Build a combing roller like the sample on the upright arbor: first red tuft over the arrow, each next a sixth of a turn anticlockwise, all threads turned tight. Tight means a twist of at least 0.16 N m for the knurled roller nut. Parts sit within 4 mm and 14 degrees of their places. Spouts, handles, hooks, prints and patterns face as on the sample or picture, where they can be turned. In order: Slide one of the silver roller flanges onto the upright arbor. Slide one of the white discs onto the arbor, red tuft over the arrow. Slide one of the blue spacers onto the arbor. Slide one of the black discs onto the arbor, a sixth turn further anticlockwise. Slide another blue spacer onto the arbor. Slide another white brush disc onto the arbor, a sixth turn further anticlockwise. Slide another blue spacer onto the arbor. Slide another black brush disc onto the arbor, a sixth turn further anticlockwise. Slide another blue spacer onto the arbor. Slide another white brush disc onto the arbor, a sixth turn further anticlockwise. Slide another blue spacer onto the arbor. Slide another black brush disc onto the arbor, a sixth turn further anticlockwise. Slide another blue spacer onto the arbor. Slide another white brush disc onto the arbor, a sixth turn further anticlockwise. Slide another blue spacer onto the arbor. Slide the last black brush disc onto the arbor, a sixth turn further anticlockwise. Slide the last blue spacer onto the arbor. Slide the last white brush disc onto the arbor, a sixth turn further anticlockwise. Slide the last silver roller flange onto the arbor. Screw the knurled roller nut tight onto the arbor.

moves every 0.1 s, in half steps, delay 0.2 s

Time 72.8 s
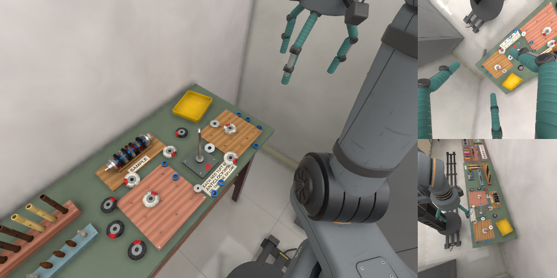C553 R554572362500600500436500423128e553504303

hold
B500495500
B500482500
B500466500
B500455500
B500454500
B500464500
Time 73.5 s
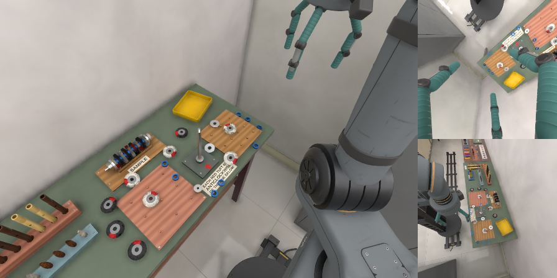C553 R560572368500600500436500423128e557504308

B500480500
hold
hold
hold
hold
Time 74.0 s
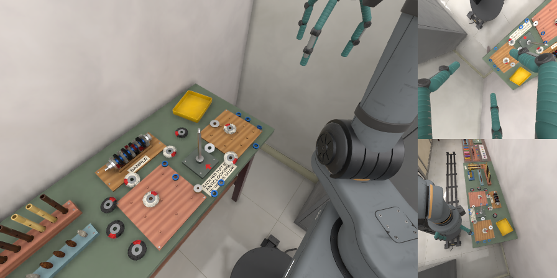C553 R569572379500600500436500423128e567504321

hold
hold
hold
hold
hold
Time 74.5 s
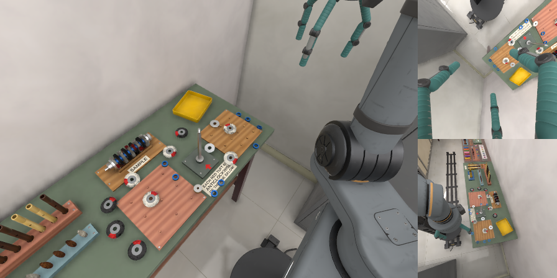C553 R569572379500600500436500423128e567504320

hold
R500504500
R500514500e500514500
R500528500e500530500
R500540500e500540500
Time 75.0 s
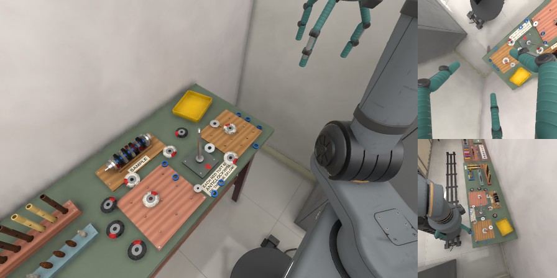C553 R569573379500600500436500423128e567505320

R500550500e499542498
R500550500e499542498
R500544500e500542500
R500542500e500542500
R500542500e500542500
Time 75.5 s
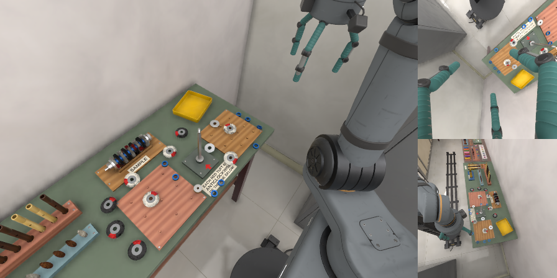C553 R569586379500600500436500423128e567516320

R500540500e500542500
R500542500e500542500
R500542500e500542500
R500540500e500542500
R500540500e500542500
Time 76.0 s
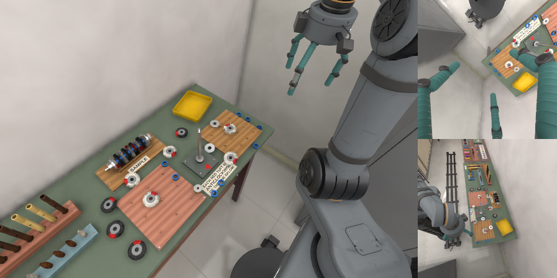C553 R569597379500600500436500423128e567528320

R500536500e500542500
R500524500e500536500
Re502518499
hold
R500500500
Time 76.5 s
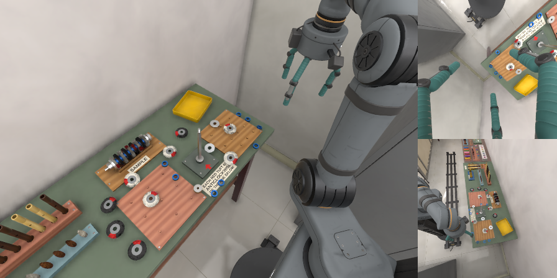C553 R569605379500600500436500423128e567537320

hold
hold
R485504498500506500460
R465510496500514500460
R440518496502524499460
